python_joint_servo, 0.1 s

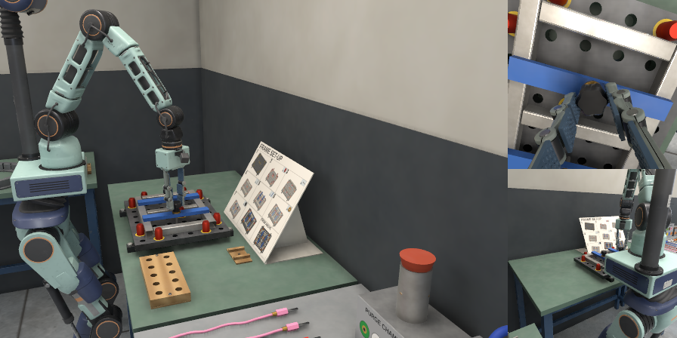R joints 29 26 -4 121 3 33 23, 373 -218 917, 0 0 -100, -85 -53 0, 34. Torso joints 390. Base. Camera 144 -1626 1454, 32 90 -29, 94 -34 -1
arm.servo_j([0.506, 0.454, -0.071, 2.117, 0.056, 0.572, 0.395])
arm.gripper.move(0.034)
torso.move(0.390)
base.move(0.000, 0.000, 0.000)

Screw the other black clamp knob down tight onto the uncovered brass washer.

arm.servo_j([0.395, 0.464, -0.200, 2.111, 0.162, 0.581, 0.804])
arm.gripper.move(0.000)
